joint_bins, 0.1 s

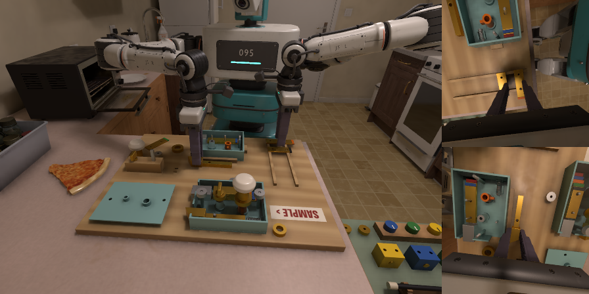R joints 96 28 -91 100 96 -91 -24, 442 -90 946, 0 0 -100, 99 12 0, 24. L joints 118 42 -108 137 105 -77 8, 287 141 950, 0 0 -100, -99 -14 0, 37. Torso joints 342. Base. Camera 968 95 1331, -83 -18 -53, -22 98 0

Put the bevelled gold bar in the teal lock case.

128 127 128 126 128 128 127 33 128 128 128 128 128 128 128 74 128 128 128 128
